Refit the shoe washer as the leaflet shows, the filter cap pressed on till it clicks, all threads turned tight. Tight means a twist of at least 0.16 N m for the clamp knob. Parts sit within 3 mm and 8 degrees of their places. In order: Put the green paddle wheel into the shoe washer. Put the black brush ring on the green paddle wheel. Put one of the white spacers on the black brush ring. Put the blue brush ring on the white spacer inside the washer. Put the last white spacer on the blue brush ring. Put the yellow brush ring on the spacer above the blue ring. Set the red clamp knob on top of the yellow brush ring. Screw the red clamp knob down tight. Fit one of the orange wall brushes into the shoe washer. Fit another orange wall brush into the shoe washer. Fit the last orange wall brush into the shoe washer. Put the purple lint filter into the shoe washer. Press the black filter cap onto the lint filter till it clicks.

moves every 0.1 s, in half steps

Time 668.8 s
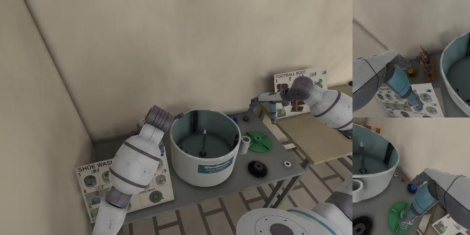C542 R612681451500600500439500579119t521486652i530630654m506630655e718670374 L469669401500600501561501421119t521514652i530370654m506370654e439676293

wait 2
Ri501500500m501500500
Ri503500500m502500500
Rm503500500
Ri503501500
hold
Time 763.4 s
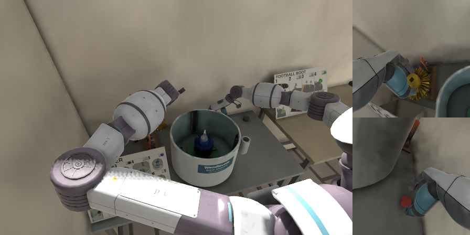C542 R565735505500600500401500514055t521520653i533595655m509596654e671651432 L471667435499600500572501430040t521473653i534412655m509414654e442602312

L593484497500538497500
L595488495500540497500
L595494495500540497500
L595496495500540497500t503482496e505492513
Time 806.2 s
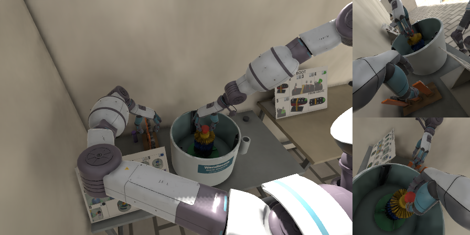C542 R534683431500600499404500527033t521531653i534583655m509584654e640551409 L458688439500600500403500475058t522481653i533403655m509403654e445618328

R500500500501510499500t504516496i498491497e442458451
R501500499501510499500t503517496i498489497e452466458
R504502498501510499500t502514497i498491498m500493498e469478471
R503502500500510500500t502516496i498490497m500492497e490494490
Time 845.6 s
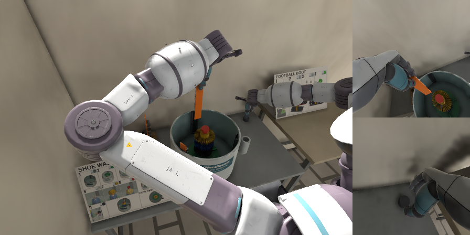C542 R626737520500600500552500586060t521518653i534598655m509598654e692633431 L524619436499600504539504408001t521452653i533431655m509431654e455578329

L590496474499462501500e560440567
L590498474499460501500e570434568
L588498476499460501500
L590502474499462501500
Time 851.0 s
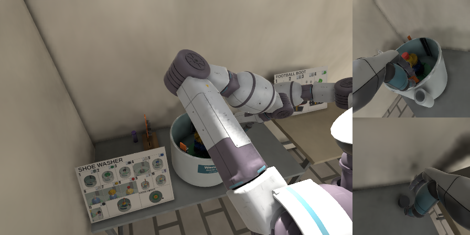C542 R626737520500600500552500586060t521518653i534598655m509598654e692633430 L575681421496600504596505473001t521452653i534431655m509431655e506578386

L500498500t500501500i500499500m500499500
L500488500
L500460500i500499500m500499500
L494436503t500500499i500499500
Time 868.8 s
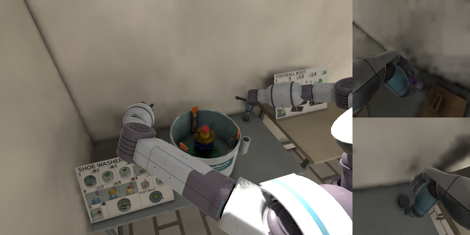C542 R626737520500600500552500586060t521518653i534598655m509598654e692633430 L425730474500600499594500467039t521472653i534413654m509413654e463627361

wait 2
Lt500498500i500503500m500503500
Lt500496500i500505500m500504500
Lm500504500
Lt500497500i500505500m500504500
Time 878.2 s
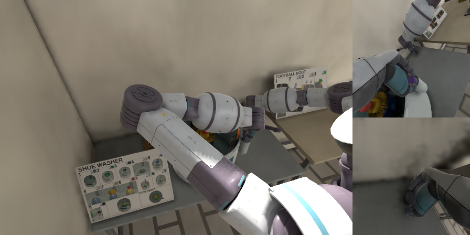C542 R625749520500600500552500586055t521520653i534596655m509596654e688640431 L585686417500600501473501404022t521465652i534423655m508422654e471594365

hold
hold
hold
Rt500503500i500496500m500497500 Lt500492499i499505499m500503499
Rt500505500i500495500m500495500 Lt500499500i500501500m500501500
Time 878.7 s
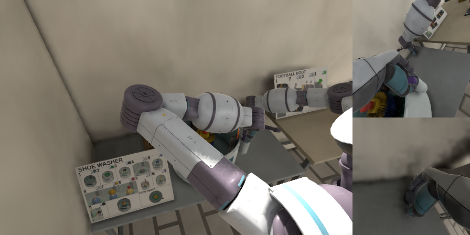C542 R625749520500600500552500586052t521521653i534594655m509594654e688640431 L585686418500600501473501404023t521465653i533423655m508422654e471594365

Ri500495500 Lt500501500i500499500m500499500
Rt500504500i500495500m500495500
Ri500495500m500495500 Li500499500m500499500
Rt500503500i500495500 Lt500501500i500499500m500498500
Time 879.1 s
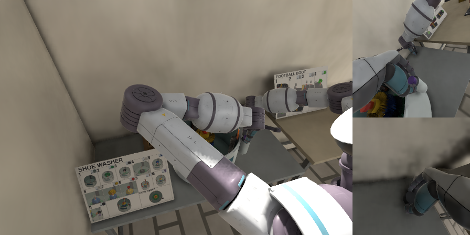C542 R625749520500600500552500586042t521525653i534587655m509588654e688640431 L585686418500600501473501404026t520467653i534421655m508421654e471594365

Rt500503500i500495500m500495500 Lt500505500i500494500m500494500
Rt500499500i500499500m501500500 Lt501509500i500488499m500489500
Rt500506499i499497499m500498499 Lt501507500i500491499m500492500
Rt501513498i499495498m500495498 Lt501503500i500495500
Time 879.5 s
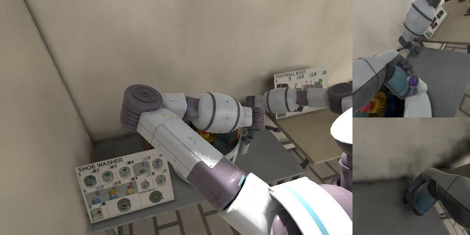C542 R625749520500600500552500586040t521526653i534586655m509587654e688640431 L585686418500600501473501404044t521475653i534411654m508411654e471594365

Rt502518497i499492498m499493498 Lt500499500m501499500
hold
R500480500t501517497i499491499m500492498 L500480500
R500444500i499490498 L500444500
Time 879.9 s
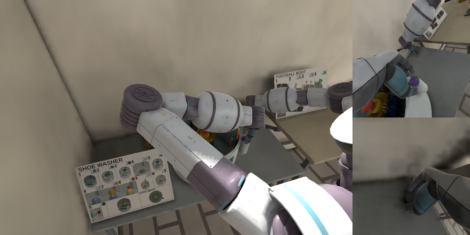C542 R625748520500600500552500586038t522528653i534586655m509586654e689639431 L585685418500600501473501404043t521473653i534410655m509410654e471593364

R500406497501498499500e528446499 L486414503e489442462
R498390490501494499500e532434497 L462406506500498500500e474442440
R494386483500494500500e534434493 L434416512500496500500e459456421
R492388479497494500500e536442490 L409436519499496501500
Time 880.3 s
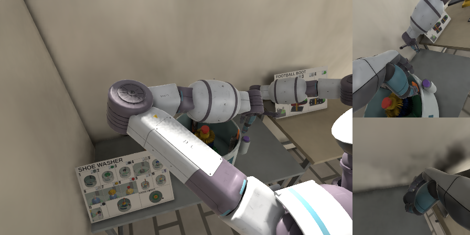C542 R625727518500600501549499587038t521527653i534585655m509586654e695628430 L579667419500600502474502403043t521473653i534410655m509410654e466583353

R486390474497494500500e531442490 L395456522499496501500
R486396465499494499500e529442489 L389466525
R482398455499494499500e529442486 L388472524499496499500
R480402445e526452486 L386478522
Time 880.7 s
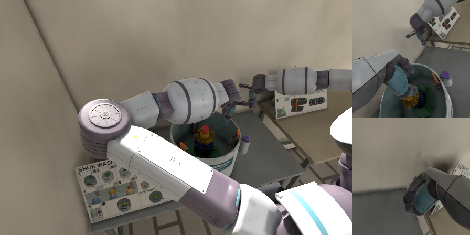C542 R621703510500600501545499589038t521527653i534585655m509586654e702616427 L553658424501600501477501403043t521473653i534410655m509410654e454585334

R475406439497496500500e525450485 L388480521499496501500
R474416429497494500500e521456487 L388486524
R469426422499494499500e518456487 L388488524499496501500
R467434415499494499500e512464490 L386490525500496500500
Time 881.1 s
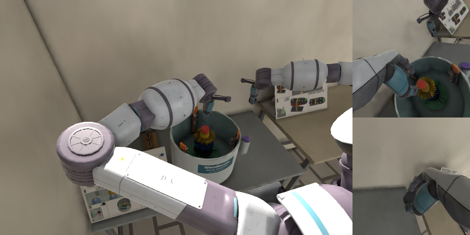C542 R616686495500600501541499591038t521527653i534585655m509586654e707607425 L530655429500600500479500402043t521473653i534410655m509410654e447590320

R464442409497494500500e507466493 L385490524500496500500
R461452404497494500500e501472496 L386494522500496500500
R458456401497494500500 L388490524
R460468397e486478500 L386496522500496503500
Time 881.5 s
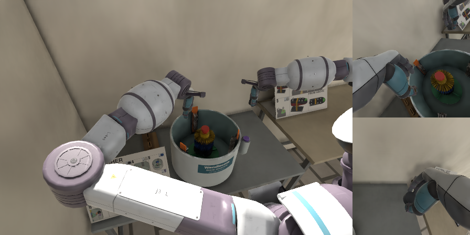C542 R609677478500600502538499593038t521527653i534585655m509586654e708601423 L510653433501600501481501402043t521473653i534410655m509410654e443595310

R458478395497494500500e482476502 L385498524499496501500
R457480394499494499500 L385496524499496501500
R457484394499494499500t502517496 L385494524501496501500
R458492392496494499500e462486511 L386500522501496501500e495514487
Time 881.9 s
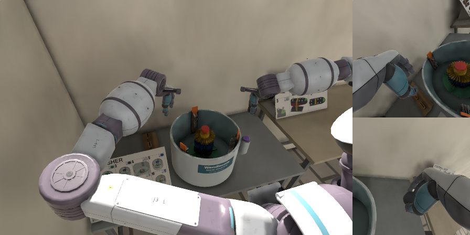C542 R601672457500600502534498594038t521527653i534585655m509586654e704597424 L486653438500600500483500401043t521473653i534410655m509410654e441600305

R458496392496494499500e457484511 L388500524500496500500e497508494
R455496393497494500500e448484514 L386498525e500504503
R455504393497494500500e438490516 L403500522499496501500
R455508393497494500500e431494518 L433502514
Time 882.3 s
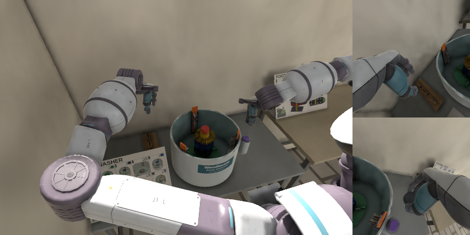C542 R592672435500600501530499595038t521528653i534585655m509586654e694594426 L464653443501600500485500401043t521473653i534410655m509410654e441601305

R460518399499494499500e427500519 L463500507
R467530415e431498518
R477540440497496500500e441484508
R489540471e463480501 L501500501501500501500
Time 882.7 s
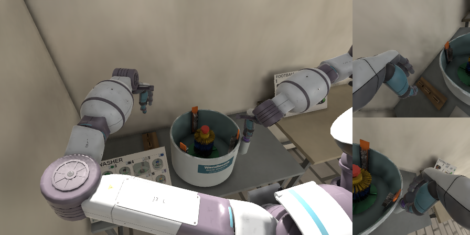C542 R586677418500600501527499596038t521528653i534585655m509586654e680592429 L459653444500600500486500401043t521473653i534410655m509410654e441601306

R497530492
R500516500
hold
hold
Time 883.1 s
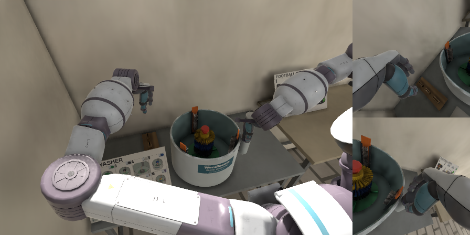C542 R585681417500600501527499596038t521528653i534585655m509586654e678592430 L459653444500600500486500401043t521473653i534410655m509410654e441601306

hold
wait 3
R501502501
R503506503496500502500
R503510503
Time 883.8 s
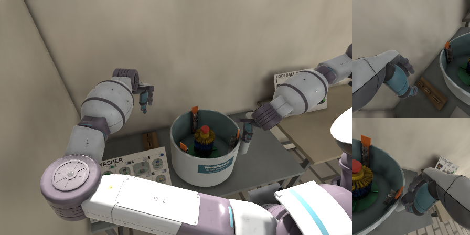C542 R585681417500600500527501596038t521528653i534585655m509586654e679592430 L459653444500600500486500401043t521473653i534410655m509410654e441601305

R503512503
R500512500
R499512499
R499512499
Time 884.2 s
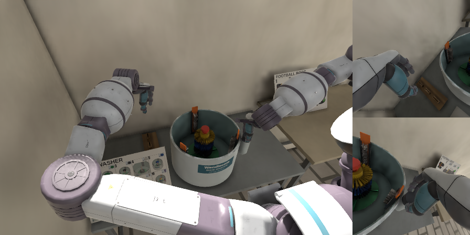C542 R586684417499600499527502596038t521528653i534585655m509586654e680594430 L459653444500600500486500401043t521473653i534410655m509410654e441601306

R500512500
R500512500t503517497
R500512500
R500512500
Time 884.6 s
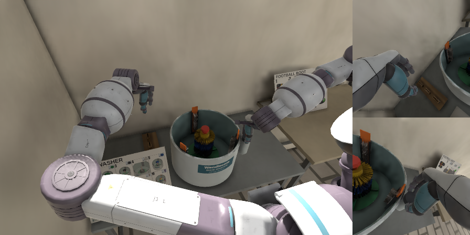C542 R586686417499600499527502596038t522527653i534585655m509586654e679596431 L459653444500600500486500401043t521473653i534410655m509410654e441601306

R500514500
R500514500
hold
R499500501
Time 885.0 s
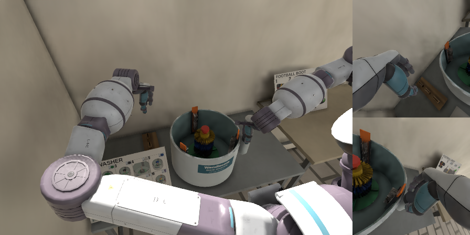C542 R586687417499600499527501596037t522528653i534585654m509586654e679596431 L459653444500600500486500401043t521473653i534410655m509410654e441601306

R500500500
hold
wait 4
R499500499
R499496499
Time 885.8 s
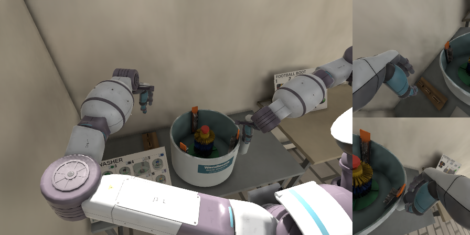C542 R586686417499600499527502596038t522527653i534585654m509586654e679596431 L459653444500600500486500401043t521473653i534410655m509410654e441601305

R499494499
R499492499
R500500500
hold
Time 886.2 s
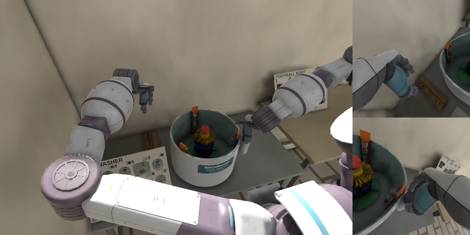C542 R586686417499600498527502596038t522528653i534585655m509586654e679596431 L459653444500600500486500401043t521473653i534410655m509410654e441601306

hold
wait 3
R499500499t501511498i499494499m500495499
Rt500503500i500499500m500499500
R500498500t500499500i500501500m500501500
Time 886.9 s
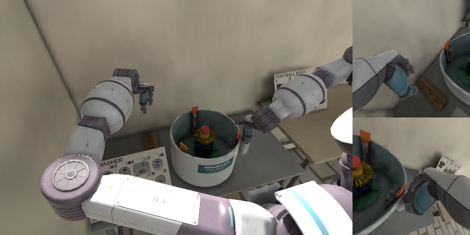C542 R586686417499600499527501596040t522527653i534586655m509587655e679596431 L459653444500600500486500401043t521473653i534410655m509410654e441601306

R500490500
R500460500t500499500i500501500m500501500
R500428500e518458487
R507404501t500497500i500505500m500504500e526442478
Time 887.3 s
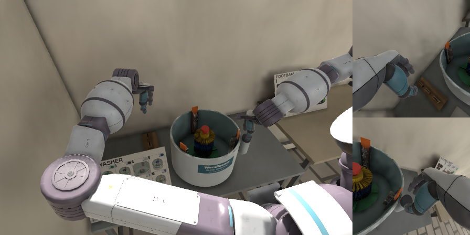C542 R586679417499600499527501596042t522525653i534587655m509588655e681592429 L459653444500600500486500401043t521473653i534410655m509410654e441601305

R519394504t500494500i500508500m500507500e543438472
R540398510i499507500m500507500e565448465
R561414516501500499500e585462462
R577440520e595482460
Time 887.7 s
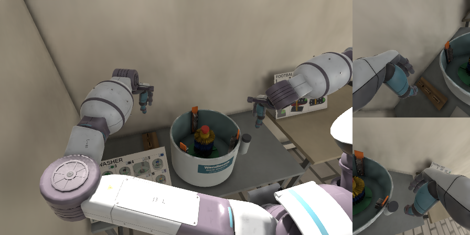C542 R593659419499600499527501596055t522520653i534595655m509595655e694582423 L459653444500600500486500401043t521473653i534410655m509410654e441601305

R580464520e596498461
R566484518
R547492514500500497500
R523500508
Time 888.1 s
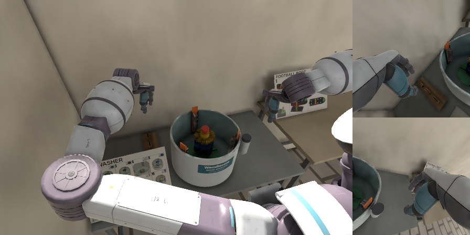C542 R607654423500600499527501596055t522520653i533595655m509596655e711582416 L459653444500600500486500401043t521473653i534410655m509410654e441601305

R506500503
hold
hold
hold
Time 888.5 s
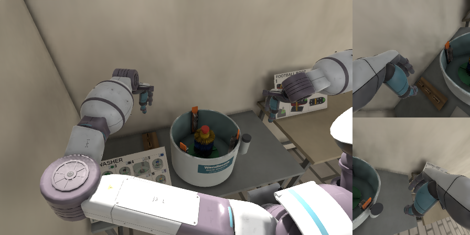C542 R607654423500600500527500596055t522520653i533595655m509596655e711583416 L459653444500600500486500401043t521473653i534410655m509410654e441601305

hold
hold
hold
hold
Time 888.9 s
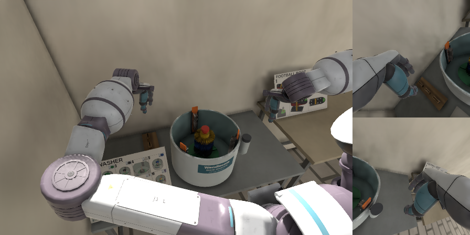C542 R607654423500600500527500596055t522520653i533595655m509596655e711583416 L459653444500600500486500401043t521473653i534410655m509410654e441601306

hold
hold
hold
hold
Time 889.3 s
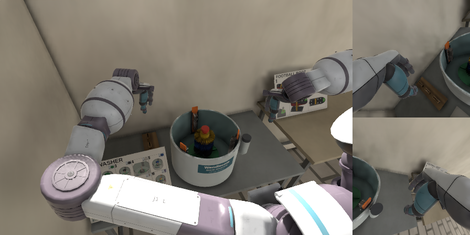C542 R607654423500600500527500596055t522520653i533595655m509596655e711583416 L459653444500600500486500401043t521473653i534410655m509410654e441601306

done
